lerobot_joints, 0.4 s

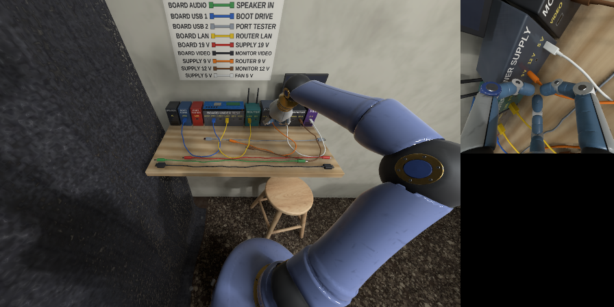R joints 64 28 81 92 -43 49 -154, 629 -46 67, 61 -1 -79, -79 1 -61, 11, tips 0 -13 132, 12 7 132, -12 7 132. Torso joints 261. Base. Head 0 44. Camera 22 151 440, 72 0 -69, 0 -100 0
{"j1.pos": 64.5, "j2.pos": 27.8, "j3.pos": 81.0, "j4.pos": 91.8, "j5.pos": -43.0, "j6.pos": 49.3, "j7.pos": -154.2, "grip.pos": 8, "thumb_x.pos": 0.0, "thumb_y.pos": -13.3, "thumb_z.pos": 132.0, "index_x.pos": 11.6, "index_y.pos": 6.7, "index_z.pos": 131.8, "middle_x.pos": -11.6, "middle_y.pos": 6.9, "middle_z.pos": 132.2, "t1.pos": 261.1, "forward.pos": 0.0, "left.pos": 0.0, "turn_left.pos": 0.0, "pan.pos": -0.1, "tilt.pos": 43.9}

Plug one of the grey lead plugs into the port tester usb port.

{"j1.pos": 64.5, "j2.pos": 23.0, "j3.pos": 80.2, "j4.pos": 86.6, "j5.pos": -32.7, "j6.pos": 59.9, "j7.pos": -139.9, "grip.pos": 12, "thumb_x.pos": 0.0, "thumb_y.pos": -16.3, "thumb_z.pos": 133.0, "index_x.pos": 14.6, "index_y.pos": 8.7, "index_z.pos": 132.8, "middle_x.pos": -14.4, "middle_y.pos": 8.5, "middle_z.pos": 132.2, "t1.pos": 261.1, "forward.pos": 0.0, "left.pos": 0.0, "turn_left.pos": 0.0, "pan.pos": -0.1, "tilt.pos": 43.9}
